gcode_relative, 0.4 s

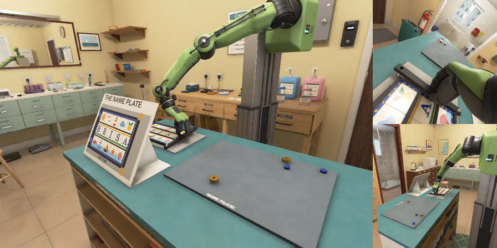R -68 -595 33, 3 -2 -100, 96 29 2, 11, tips 15 34 124, 24 59 125, 7 59 125, -10 43 56. Base. Camera 652 -1024 367, -80 51 -32, 54 84 -3

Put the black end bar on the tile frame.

G91 G1 X-0.5 Y3.0 Z-1.5 A0.0 B0.0 C-0.4 S0.0
M100 (thumb) 1.4 0.9 -1.0
